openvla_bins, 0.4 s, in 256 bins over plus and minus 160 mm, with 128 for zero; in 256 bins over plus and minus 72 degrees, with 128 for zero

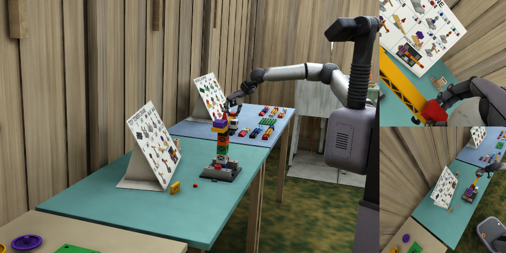R 191 -58 1950, -5 96 27, -93 -14 33, 19, tips 12 21 105, 20 53 105, 5 54 105, -8 37 47. Base. Camera 651, 4 -97 -25

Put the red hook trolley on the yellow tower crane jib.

128 119 126 128 128 128 77 127 112 131 129 138 130 129 136 130 128 128 128 128 128 128
